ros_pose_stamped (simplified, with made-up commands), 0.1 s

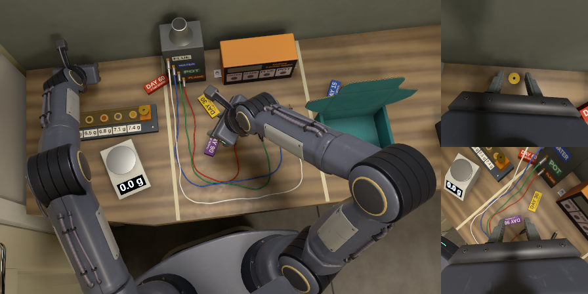R 432 -116 974, 31 29 -91, 69 -73 0, 42. L 743 173 877, 60 -13 -79, -22 -98 0, 46. Base. Camera 109 -14 1965, 26 -9 -96, -32 -95 0
right_pose: {position: {x: 0.4315, y: -0.1156, z: 0.9736}, orientation: {x: -0.908, y: -0.360, z: -0.201, w: 0.080}}
right_gripper: {position: 0.0417}
left_pose: {position: {x: 0.7426, y: 0.1731, z: 0.8775}, orientation: {x: 0.940, y: -0.103, z: 0.324, w: 0.034}}
left_gripper: {position: 0.0456}
base: {forward: 0.0000, left: 0.0000, turn_left: 0.000}

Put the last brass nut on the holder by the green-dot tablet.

right_pose: {position: {x: 0.4316, y: -0.1157, z: 0.9735}, orientation: {x: -0.908, y: -0.360, z: -0.201, w: 0.080}}
left_pose: {position: {x: 0.7416, y: 0.1734, z: 0.8752}, orientation: {x: 0.940, y: -0.103, z: 0.325, w: 0.034}}
base: {forward: -0.0001, left: 0.0000, turn_left: 0.000}
